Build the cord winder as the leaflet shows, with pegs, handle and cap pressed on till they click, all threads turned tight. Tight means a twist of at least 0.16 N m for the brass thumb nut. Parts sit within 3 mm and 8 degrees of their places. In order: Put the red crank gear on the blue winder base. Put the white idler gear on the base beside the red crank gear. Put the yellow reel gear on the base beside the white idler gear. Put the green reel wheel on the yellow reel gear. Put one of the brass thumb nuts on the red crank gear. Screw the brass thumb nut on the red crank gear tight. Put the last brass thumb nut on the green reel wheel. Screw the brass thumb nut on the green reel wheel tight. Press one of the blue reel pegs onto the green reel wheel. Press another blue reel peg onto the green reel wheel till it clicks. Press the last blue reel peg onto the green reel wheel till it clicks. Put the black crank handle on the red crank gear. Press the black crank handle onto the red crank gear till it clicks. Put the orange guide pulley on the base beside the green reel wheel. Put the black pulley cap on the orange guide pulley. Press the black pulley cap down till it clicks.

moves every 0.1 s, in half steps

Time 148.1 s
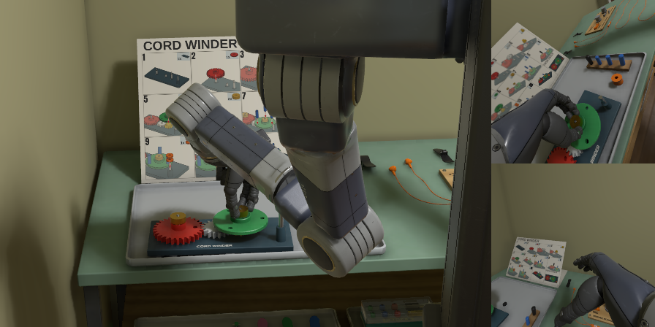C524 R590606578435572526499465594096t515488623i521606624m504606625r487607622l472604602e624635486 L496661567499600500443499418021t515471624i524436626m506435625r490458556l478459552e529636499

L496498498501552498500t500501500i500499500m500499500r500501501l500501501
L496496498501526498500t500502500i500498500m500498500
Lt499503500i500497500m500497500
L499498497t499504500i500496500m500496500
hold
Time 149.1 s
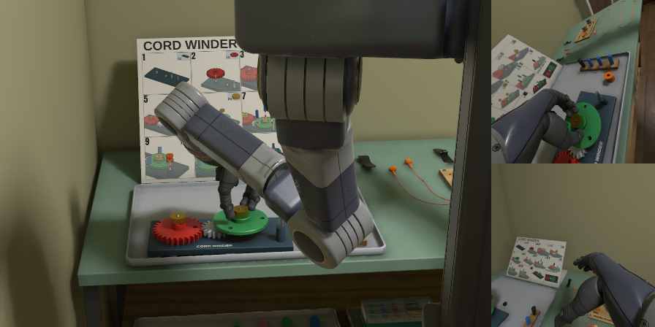C524 R590606578435572526499465594096t515488623i521606624m504606625r487607622l472604602e624635487 L495661568500600500444500417032t515477624i523429626m506429625r490459561l479461556e529636499

L503498497499398502500r500499503
L502498496499394502500r500500502l500500502e534520419
L501498498502394501500
L503498499502394501500r500501501l500500502
L502500501500392500500r500501501e552484494
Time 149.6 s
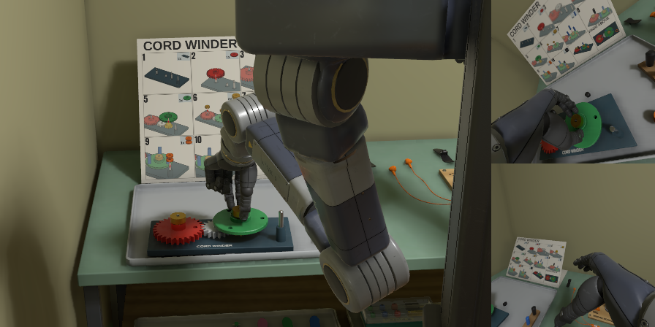C524 R590606578435572526499465594096t515488623i521606624m504606625r487607622l472604602e624635487 L495661567500600500538500407032t515477624i524430626m506429625r490459565l478461559e537641480

L504500502500386500500
L506500500498382499500
L504498500498382499500
L502498501499386502500t500495500i500506500m500505500
L500498500499390502500
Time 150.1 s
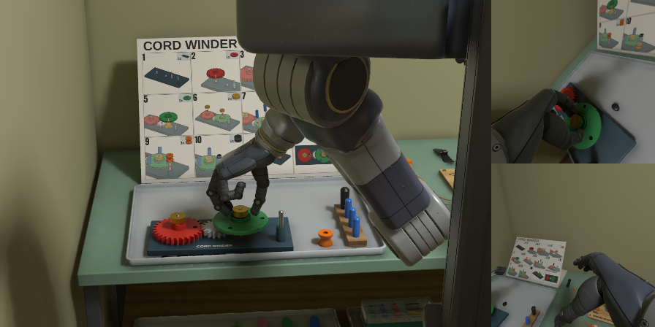C524 R590606578435572526499465594096t515488623i521606624m504606625r487607622l472604602e624635487 L496661568500600500599500489030t515476624i524431626m506430625r490460566l478461560e554628494

L500496500500410500500i500506500m500505500
L500496500500438500500t499500500i500502499m500501500
Lt500496499i499504499m500503499l501500499
L502498496498508499500t501491498i499506498m500505498r500500497l501500497
L502498496498546499500t501488497i499507498m500506497
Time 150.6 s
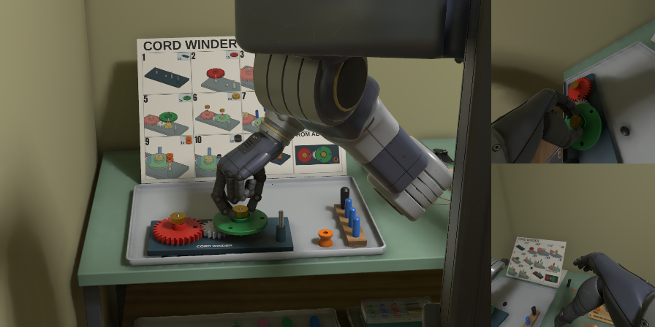C524 R590606578435572526499465594096t515488623i521606624m504606625r487607622l472604602e624635486 L496661568500600500595500532022t515471624i524435626m506434626r490460565l479461559e555621505

L502500496500578500500r500500497l501500497e502542434
L502500496501600498500i499508498m500506498r500500497l501500498
L500498496501612498500l500500498
L500500496500618500500t499490497r500500497l500500498
L500500496502618501500r500500497l500500498
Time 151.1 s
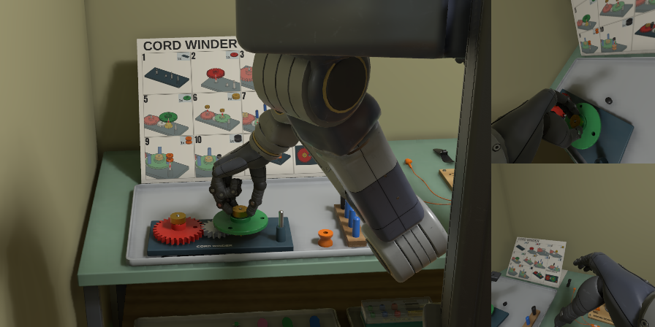C524 R590606578435572526499465594096t515488623i521606624m504606625r487607622l472604602e624635486 L496661568500600499583499445020t516470624i524435626m506434625r491460560l479461555e549635486

L498498495502616501500
L497498497500612500500r499499498l500499498
L497498497501610498500
L497498497501608498500e471494559
L497498497503608499500r500499499l500499499
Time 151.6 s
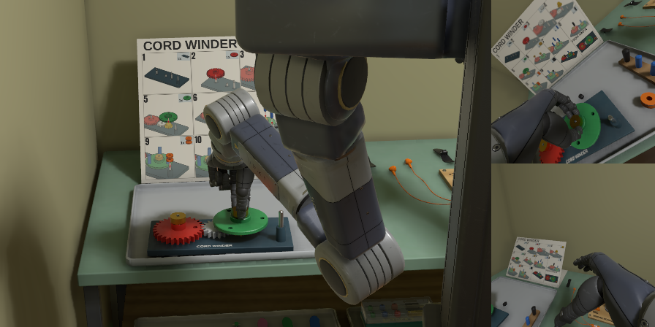C524 R590606578435572526499465594096t515488623i521606624m504606625r487607622l472604602e624635487 L496661567500600499495499400020t516471624i524436626m506434625r490459557l479460552e535639487

L496498498503606499500
L496498498501598498500t500492498i499505499m500504499
L496498498501574498500t500498500i500501500m500501500
L496496498503544499500t500501500i500499500m500499500r500501501l500501501
L497498497500506500500t499502500i500498500m500497500e500494511
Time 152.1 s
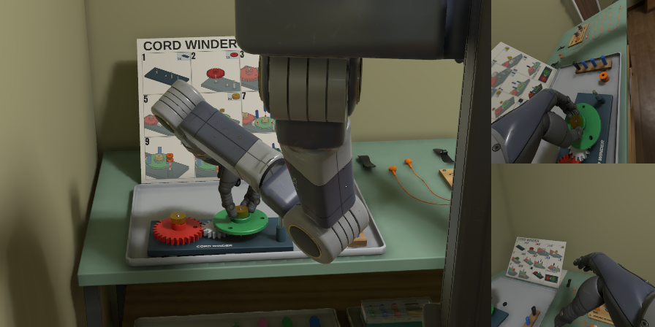C524 R590606578435572526499465594096t515488623i521606624m504606625r487607622l472604602e624635487 L495661568500600500428500431023t516472624i524435626m506434625r490459557l478459552e526634503

L499498497500470500500t499503500i500497500m500496500e521504487
L501498498500434500500
L503500497500410500500i500498500
L503500497500398500500t500501500i500497500r500500501l501500501
L503498497500394500500t500501500r500501503e534518423
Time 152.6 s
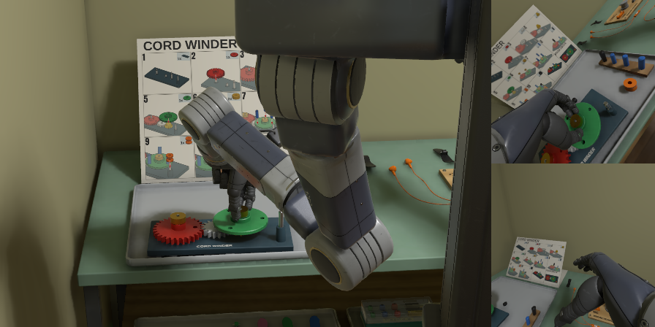C524 R590606578435572526499465594096t515488623i521606624m504606625r487607622l472604602e624635487 L496661567500600499482499402029t515475624i524431626m506430626r490460558l478460553e534639489

L501498498500394500500t500502500i499499499r500499505l501502503
L502498501500394500500r500500504l500501505
L502498501500390500500e557480498
L504500500499384502500r500500502
L504500500499382502500r500500502l500500502
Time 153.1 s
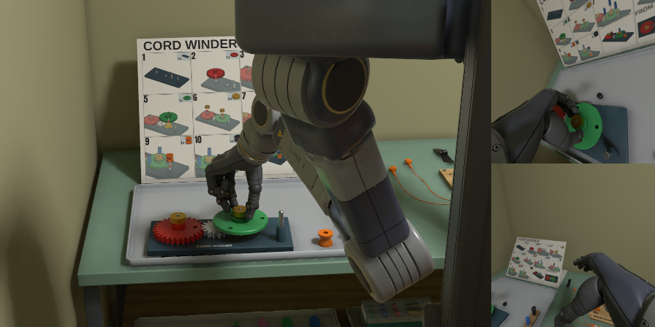C524 R590606578435572526499465594096t515488623i521606624m504606625r487607622l472604602e624635487 L495661567501600500575499434032t515476624i523430625m506430626r490460563l478461558e547636483

L504498500500382500500t500499500m500502499r500500503
L502498501498386499500t500496500i500503500m500506499
L501498503497392501500m500505500
L499496502499416502500t500496500i500504500m500504500
L500496500500444500500t500497500i500504500m500499500
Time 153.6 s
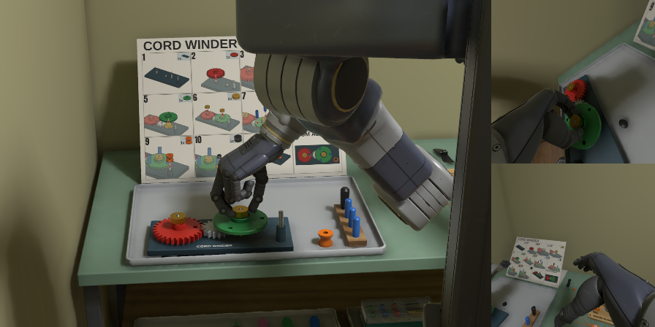C524 R590606578435572526499465594096t515488623i521606624m504606625r487607622l472604602e624635487 L496661568500600500597500526025t515473624i523433625m507433626r490460566l478461559e556621504

L501498498500480500500t500497500
L502498496500516500500t500499500i500499500m500503499
L502500496501552498500t500495499i500501500m500506499r500500498l501500499e508528456
L502500496501584498500t500494498i500502499r500500497l501499497
L500500496500604500500i500503499m500504499r500500497
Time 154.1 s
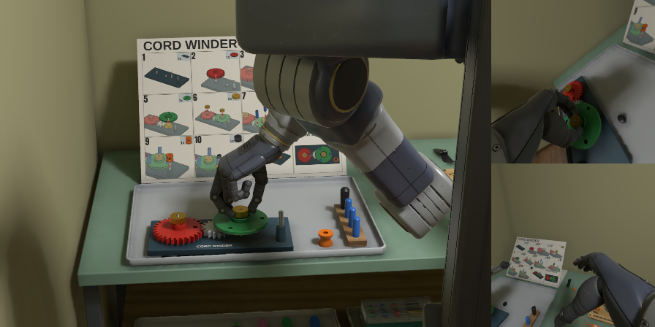C524 R590606578435572526499465594096t515488623i521606624m504606625r487607622l472604602e624635487 L496661568501600500600499501022t516471624i524433625m507434626r490460564l479461558e556625498

L500500496500612500500r500500497l501500497
L499498497500616500500t499494498i499504499r500500497l500500498
L499498497500618500500t499493498m500505498r500500497l500500498
L499498497500614500500t499491498i499505499r500500497l500500498
L497498497501610498500t499490498m500506498l500499498
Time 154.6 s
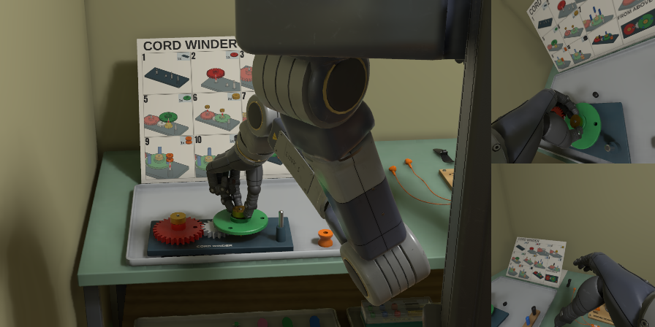C524 R590606578435572526499465594096t515488623i521606624m504606625r487607622l472604602e624635487 L496661567499600499549499413022t516471624i523434625m507434625r490460560l479460554e542639481

L497498497501608498500r500499497l500499498e459504535
L499500497501608498500t499489497i500506499l500499498
L499500497501606498500
L496498498501606498500m499506498r499499499l500499499e461472590
L496498498501594498500t499493498i499503499m500504499r500499500
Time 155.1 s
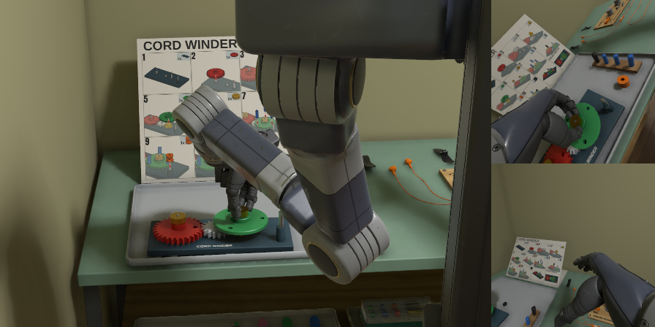C524 R590606578435572526499465594096t515488623i521606624m504606625r487607622l472604602e624635487 L496661567499600499462499408021t516471624i524435625m507434625r490459557l478459552e531637497

L498498499501568498500t500499500i499500500m500501500r500500501l500500501
L498498499500540500500t500501500i500499500m500499500r500501501l500501501
L499498497500518500500t500502500i500498500m500497500
Lt499503500i500497500m500496500
hold
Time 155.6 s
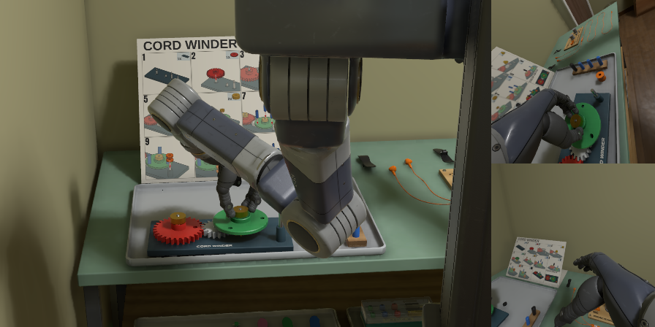C524 R590606578435572526499465594096t515488623i521606624m504606625r487607622l472604602e624635487 L495661567500600500425500434027t516473624i524432625m506431625r490460558l478459552e525634505

hold
Lt499502500r500500502l500500502
hold
L500500500r500499505l501501505
Lr500500504
Ll501501504
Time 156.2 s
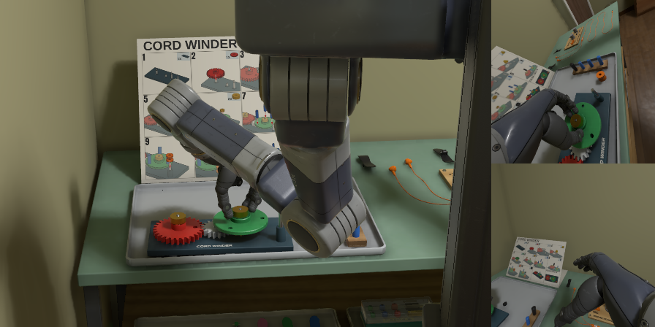C524 R590606578435572526499465594096t515488623i521606624m504606625r487607622l472604602e624635487 L495661568500600500425500434031t515476624i524430625m506430626r490459562l479460557e525633505

Lr500500502
Lr500500502
L503498499500498500500i500499500r500500502l500500501
L503498499500488500500
L502500496500472500500r500500501
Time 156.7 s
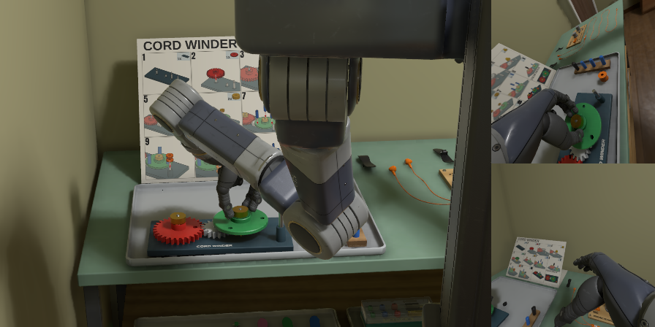C524 R590606578435572526499465594096t515488623i521606624m504606625r487607622l472604602e624635487 L495661568500600500430500429031t515476624i524430625m506430626r490460565l479461559e526634504

L502500496500442500500
L503498497500412500500e547524433
L503498497499398502500
L502498496499394502500
L501498498502394501500e534512434
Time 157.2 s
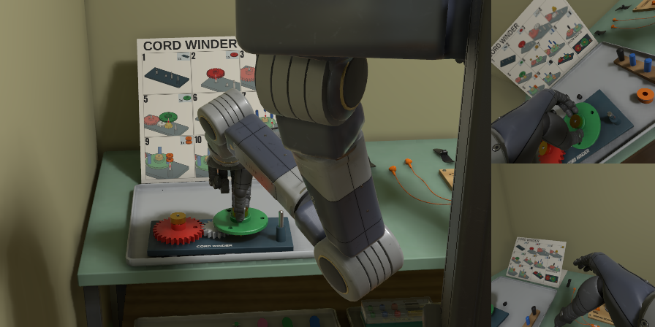C524 R590606578435572526499465594096t515488623i521606624m504606625r487607622l472604602e624635487 L496661567500600499508499400031t515476624i524429625m506430626r490460566l479461559e535640487

L503498499502394501500
L504498500500392500500
L504500502500386500500
L504500502500382500500
L504500500498382499500
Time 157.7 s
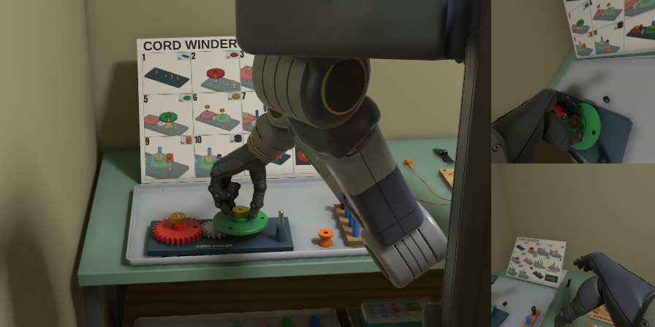C524 R590606578435572526499465594096t515488623i521606624m504606625r487607622l472604602e624635487 L496661568501600500590500457031t515476624i524429625m506430626r490460566l479461559e550634486

L503498499497384501500t500495500i500505500m500506500
L500498500497388501500
L499496502499406502500i500505500m500506500
L499496502500434500500t499500500i500501500m500502499
L501498498500468500500t500495499i500503499m500505498r500500499l500500499e499474534
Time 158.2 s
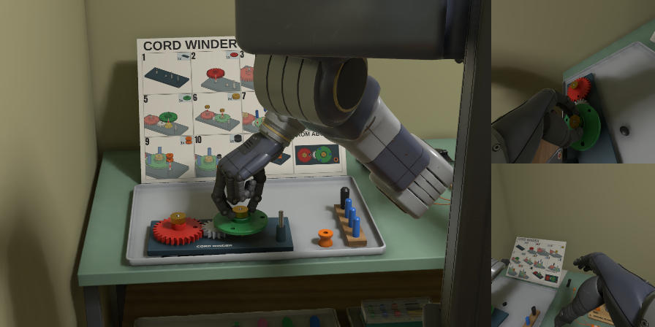C524 R590606578435572526499465594096t515488623i521606624m504606625r487607622l472604602e624635487 L496661568500600500594500534024t515472624i524434626m507433626r490460566l479461559e556620506

L502498496500506500500t501489497i499505498m499507497r500500497l500500497
L503498497501542498500t501486496i499506498m499509497l501500497
L502498496501576498500m499509496r500500497
L502498496500600500500t499487496i499507498m500510496r500500497l501499498
L500498496500614500500l501500498
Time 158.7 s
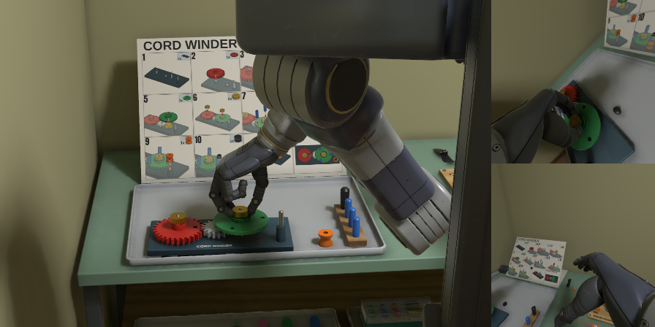C524 R590606578435572526499465594096t515488623i521606624m504606625r487607622l472604602e624636487 L496661568500600500598500478020t517470624i524435625m506434625r490460561l479460556e556627495

L500498496500618500500m500509497r500500497l500500498
L498498495500618500500l500500498
L497498497500618500500r500499497l500500498
L497498497502614501500
L497498497503610499500t497487496l500499498e453510519
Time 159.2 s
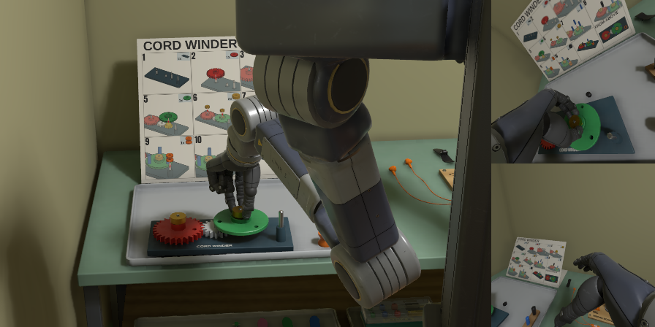C524 R590606578435572526499465594096t515488623i521606624m504606625r487607622l472604602e624636487 L496661568500600499527499404020t517470624i523436625m506434626r491459558l479460553e540640482

L497498497503608499500r499499498
L496498498503608499500
L496498498503608499500e461476590
L496496500503604499500t497490497i500504499m500506498r500499500l500499500
L496496500502580501500t498497499i500501500m500502499l500499500
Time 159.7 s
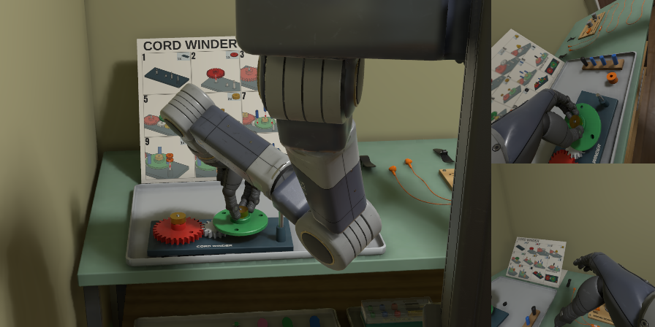C524 R590606578435572526499465594096t515488623i521606624m504606625r487607622l472604602e624636487 L496661568500600500437499422020t518471624i524435625m506436625r490458556l478459551e530636500

L496496500502552501500t498500500i500499500m500498500r500501500l500501500
L499496497501526498500t498502500i500499500m500496500r500501500l500501500
Lt498503500i500498500m500495501
Lm500496500
Lm500498500
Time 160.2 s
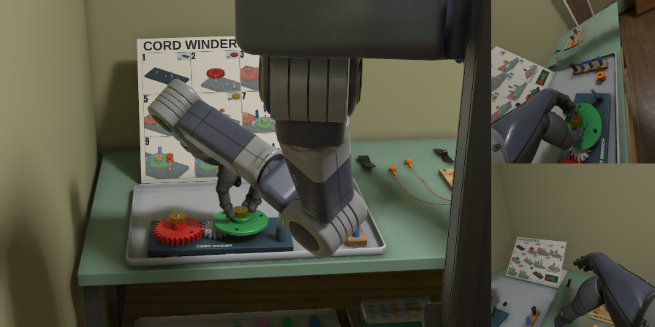C524 R590606578435572526499465594096t515488623i521606624m504606625r487607622l472604602e624635487 L495661568500600500425500434028t517474624i524432625m506430626r490459556l478459551e526633505

L501498498500496500500
L501500498500476500500t499501500i500499500m500499500r500502502l500500503
L501500498500452500500t499502500r500501506l501501503
L503498497499424502500t499502500i500498500l501501506e543520442
L503498497499404502500t499497500i500502500m501504500r500499507l501501506
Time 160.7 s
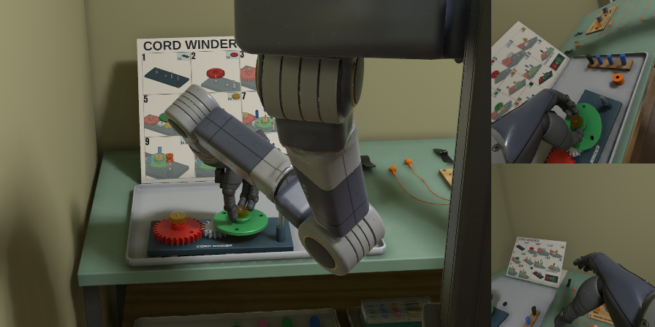C524 R590606578435572526499465594096t515488623i521606624m504606625r487607622l472604602e624635487 L495661568500600499461499408031t516476624i524431625m506429626r490460562l479461556e531636498

L502498496502414501500t500492499i499504500m500504499r500500504l500500504
L501498498502438501500t499498500i500502500r500500503l500500502e523512451
L500498500500466500500i500504500m500505500
L500498500500488500500t500503501i501500500
Li500499500m500504500
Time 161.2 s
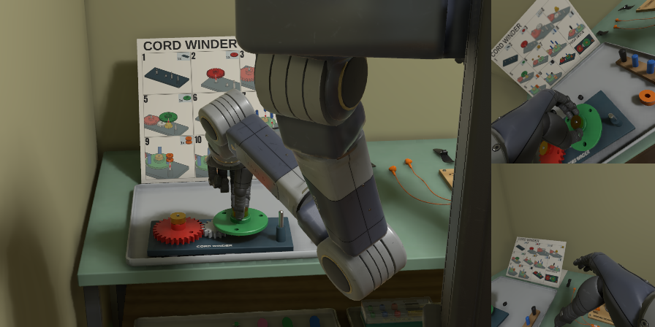C524 R590606578435572526499465594096t515488623i521606624m504606625r487607622l472604602e624635487 L496661568500600500499500400024t515475624i524434625m506436626r490460566l478461559e536639486

Lt501494499i499503499m500502499
Lt501483495i499509498m500507497r500500497l501500498
Lt502478493i499511497m500509496
Lt502477492i499512496m499511495r500500497l501500497
Lr500500497
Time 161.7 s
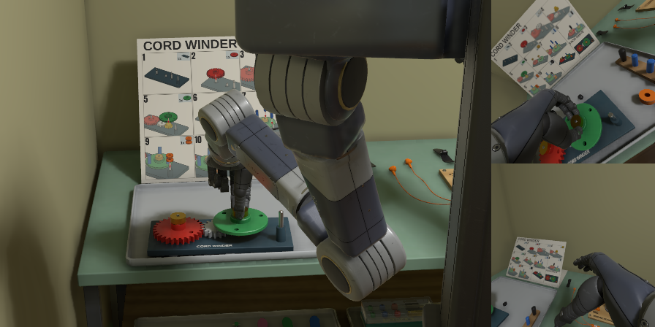C524 R590606578435572526499465594096t515488623i521606624m504606625r487607622l472604602e624635487 L495661568500600500499500400019t515471624i524436625m506437625r490460563l479461557e536639486

L501500498500508500500i498512496m500512495r500500497l500500498
L501498498500518500500m500511496r500500497l500500498
L501498498500532500500r500500497l500500498
L501498498500544500500t501474491i497514496m500512495l500499498
L502500496500554500500t500471489i497516495m500513494r500499498l500499498
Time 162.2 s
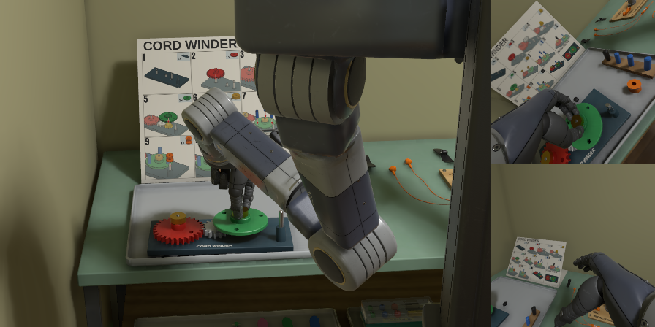C524 R590606578435572526499465594096t515488623i521606624m504606625r487607622l472604602e624635487 L495661568499600500472500404019t519471624i524435625m506438625r490460559l479460553e534638491

L503500497501560498500t499468487i497518494m500514493r500499498l500499498
L503498497501558498500t497469487i498519493l500499498
L503498497500552500500t495469487r499499499
L504498495498538499500l500499499e485486535
L505498493498526499500
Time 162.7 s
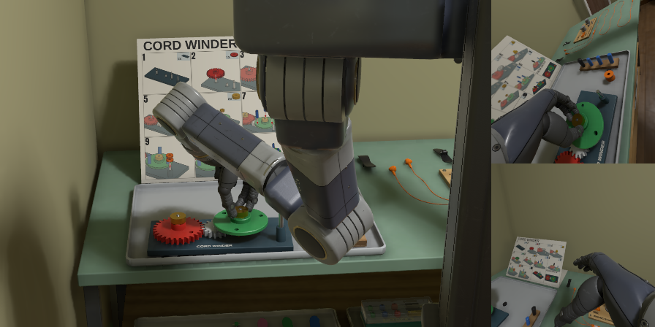C524 R590606578435572526499465594096t515488623i521606624m504606625r487607622l472604602e624635487 L494661568500600500434500424017t519470624i524434625m506440624r490459557l478458551e528635502

Lt497470487i497520493m500511495r500498499
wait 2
Lt496471488
hold
Lt495472488m500510495
hold
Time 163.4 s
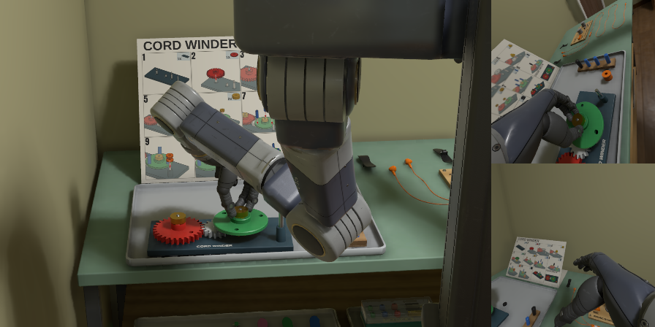C524 R590606578435572526499465594096t515488623i521606624m504606625r487607622l472604602e624635487 L494661568500600501432500427017t518470624i524434626m506440624r490457556l478458551e527634503

Lt495473489i498520493m500509495
hold
hold
L502498496500500500500
hold
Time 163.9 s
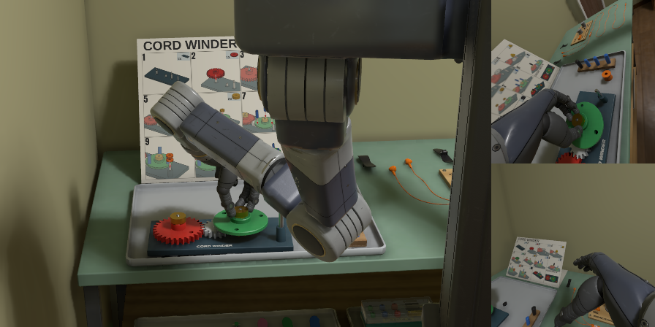C524 R590606578435572526499465594096t515488623i521606624m504606625r487607622l472604602e624635487 L495661568500600501432501426017t516470624i525434626m506440624r490457556l478458551e527634503

hold
hold
L501498498500500500500
Lt495474489
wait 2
Lt497481494i497514496m500506498
Lt507499500i499503499m500499500
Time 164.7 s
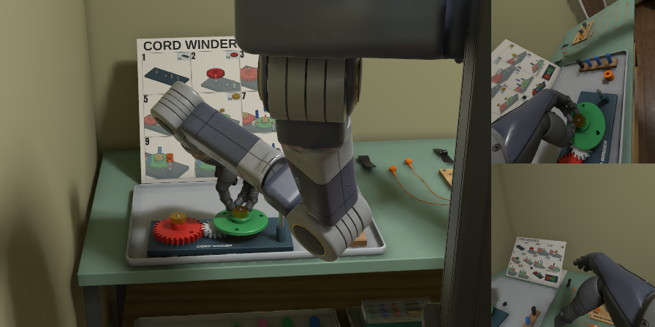C524 R590606578435572526499465594096t515488623i521606624m504606625r487607622l472604602e624635487 L494661569500600502433501426003t505459619i525436625m506445622r490457556l478458551e527634503

Lt510512504i500497500m500494502
Lt510512504i500496500m500494502
Lt509511503i500496500m500494501
Lt505507501i500496500m500493501
Lt501506501i500496500m500491501r500501502l500500503
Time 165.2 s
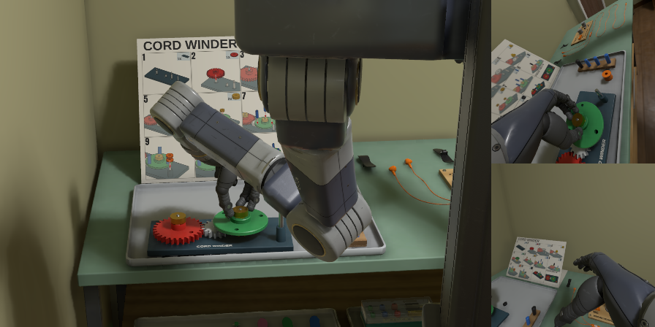C524 R590606578435572526499465594096t515488623i521606624m504606625r487607622l472604602e624635487 L494661568500600501432501426024t515473624i525430626m506437624r490457556l478458551e527634503

Lt500504501i499500500r500502506l500501504
L501498498500498500500t499502500r500501504l501502506
L504498495498486499500m501500500r500503504l501501503
L505498493498470499500r500502504
L505500493500450500500l500500502
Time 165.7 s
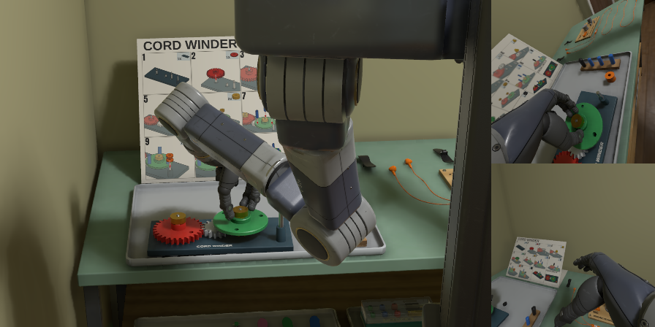C524 R590606578435572526499465594096t515488623i521606624m504606625r487607622l472604602e624635487 L495661568500600500441500419032t515477624i524430626m506430625r490461563l479460556e529635501

L503500497499438502500t500496500i500504500m500504500r500499503l500501503
L501498498499446502500r500499502
L501496498502462501500t500492500i500506500m500505500
L501498498502480501500t500497500i500506500m500505500
L501500498500494500500t500500501i500506500m500505500
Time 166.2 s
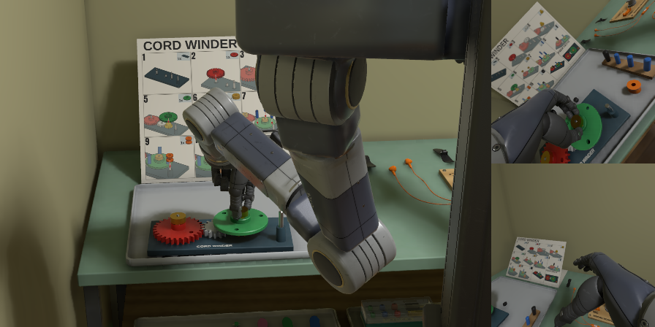C524 R590606578435572526499465594096t515488623i521606624m504606625r487607622l472604602e624635487 L495661568499600500478500402022t515472624i524435626m507435625r490460566l478461559e534639490

Lt501494499i499504499m500503499
Lt502479493i498510496m499508496r500499498l501500498
Lt504467486i497515494m499513493r500500497
Lt504466485i497517493m499515493r500500497l501500497
L501498498500506500500t504467486i497518493m499516493r500500497
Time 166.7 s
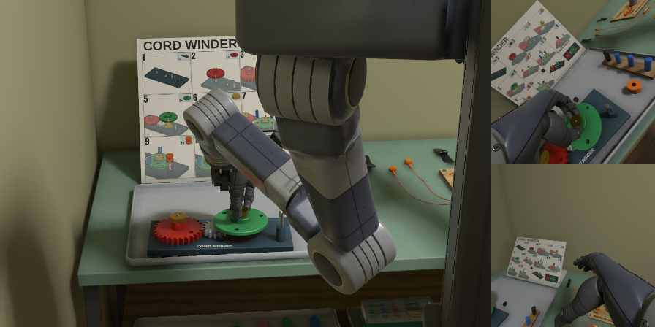C524 R590606578435572526499465594096t515488623i521606624m504606625r487607622l472604602e624635487 L495661567500600500478500402018t515470624i524436625m506437625r490460563l479461557e534639490

L500498500500514500500r500500497l501500498e501492518
L498498499500524500500r500500497l500500498
L499498497500532500500r500500497l500500498
L501498498500540500500t502468486i497518494m501514494l500500498
L501498498500542500500t500469487r500499497l500499498
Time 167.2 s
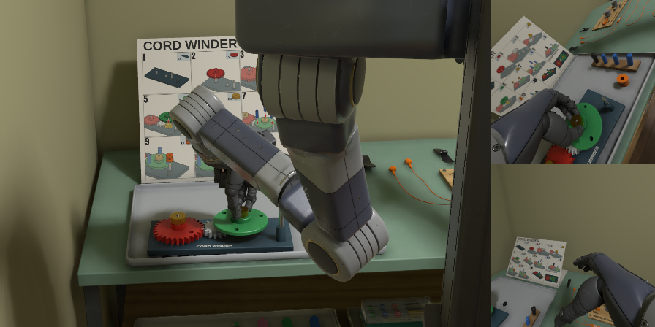C524 R590606578435572526499465594096t515488623i521606624m504606625r487607622l472604602e624635487 L495661568499600500455500410018t519470624i524436625m505438624r490460559l479461554e531637496

L502498496501540498500t497469487m501512495l500499498
L504498495501538498500
L504498495498528499500t492472488m500510495r499499499l500499499
L504500495498518499500t490473489i497519493l500499499
L505500493500510500500t489474490m500508496r500499499
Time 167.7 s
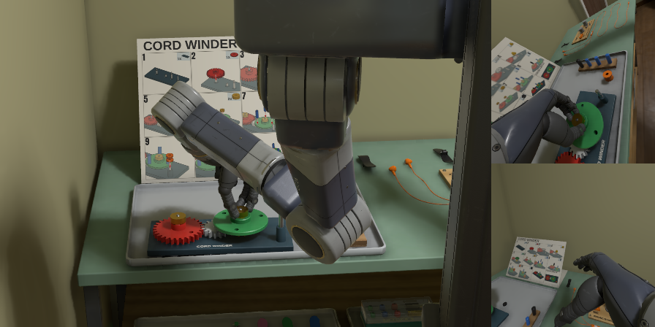C524 R590606578435572526499465594096t515488623i521606624m504606625r487607622l472604602e624635487 L495661568500600501433500426018t523470624i524434626m506440624r490459557l478459552e527635503

Lt488475490i497518494r500498499l500499499
L507498494t496476491m500507497
Lt497477491
hold
Lt502479492
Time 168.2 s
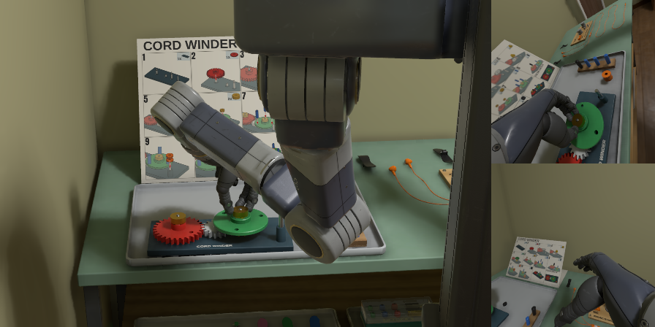C524 R590606578435572526499465594096t515488623i521606624m504606625r487607622l472604602e624635487 L495661568500600501432501427013t507466622i523435626m506441624r490457556l478458551e527635503

Lt507481494
hold
Lt509481494i498518494
hold
L502498496500500500500t509482494i498517494m500505497
Lt509482494
Li498518494m500503498
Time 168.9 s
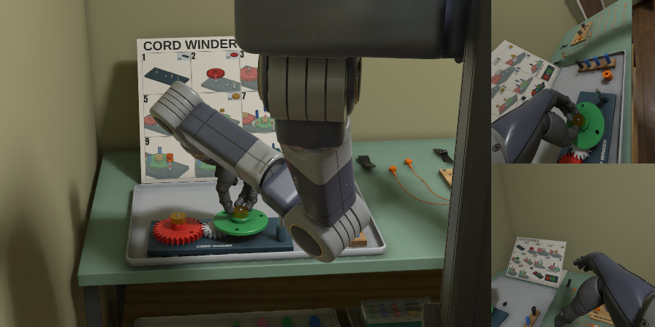C524 R590606578435572526499465594096t515488623i521606624m504606625r487607622l472604602e624635486 L494661569500600501432501427013t510467623i524435626m506442623r490457556l478458551e527634503

L504498495
Lt507485495i498514495m500502499
Lt503494499i499505499m500501500
Lt500501500i499499500m500499500
Lt500502500i500498500m500498500
Lt500503500i500497500m500497500
Lt501504500i500496500m500496500
Lt503507501i500496500m500491501r500501502l500501501
Lt504505501i500498500m501490502r500502506l501502505
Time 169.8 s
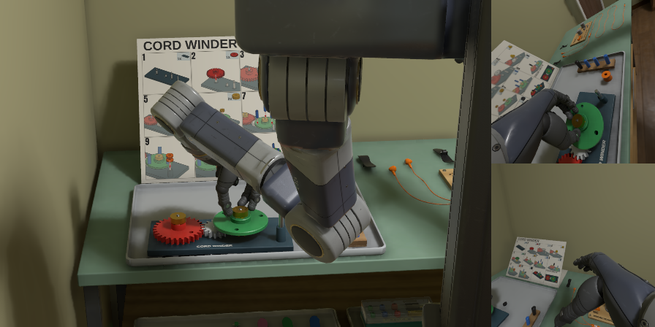C524 R590606578435572526499465594096t515488623i521606624m504606625r487607622l472604602e624635486 L495661568500600501432501427028t511474624i524429626m506434624r490458557l478459551e527634503

Lt504504501r500502504l500502504
Li500501500m500498501r500503504l501502505
L501498498500498500500t502501500i500501499r500502504l501501504
L502500496498488499500l501501504
L503500493498476499500l500500502
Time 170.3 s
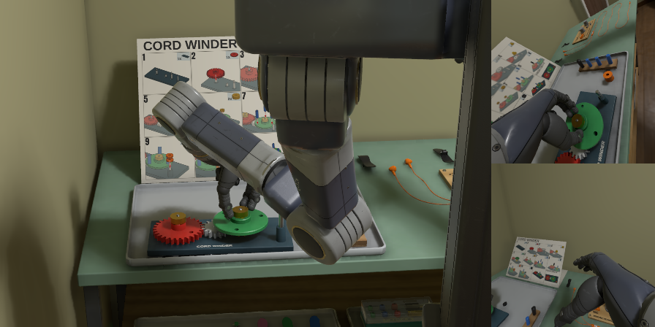C524 R590606578435572526499465594096t515488623i521606624m504606625r487607622l472604602e624635487 L495661568500600500437500423032t515477624i524430625m506430625r490461564l479461559e527635502

L505500493500458500500r500499502l500500501
L503498497499444502500t500497500i500502500m500503500r500499502
L502498496500450500500i500501500m500502499r500499501
L501498498502462501500t501487497i499505499m500506498r500499498l500499498
L500500500500478500500t500496500i500504500m500505500r500500501l500500501
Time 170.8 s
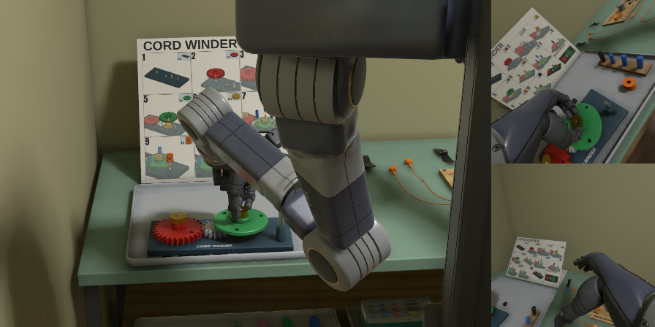C524 R590606578435572526499465594096t515488623i521606624m504606625r487607622l472604602e624635487 L495661567500600500472500404023t515471623i523433625m506434624r490459565l478461558e532639492

Lt500503501m500503501r500500501
L501498498t501497500i501500500m501500500l501500501
Lt502481494i499505498m500505497r500500498l501499498
Lt503470488i498512496m500512494r500500497
Lt503469487i498515495m499514494r500500497l501500497
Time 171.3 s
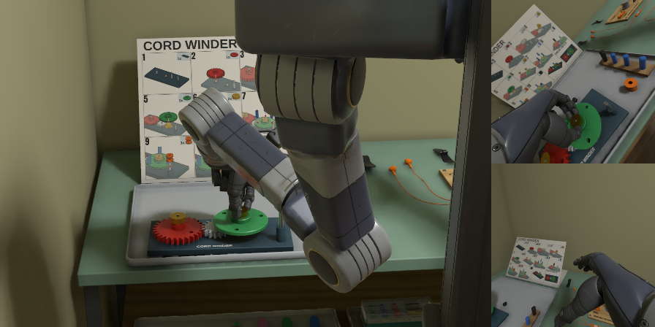C524 R590606578435572526499465594096t515488623i521606624m504606625r487607622l472604602e624635487 L495661567500600500473500404019t515469623i524434624m506435624r490460564l479460558e532639491

L502498501502504501500t503470488i498516495m499516494r500500497l500500498
L502498501502510501500r500500497l500500498
L500498500500520500500t504469487m500514494r500500497l500500498
L500498500500528500500r500500497l500499498e495488533
L501498498500536500500
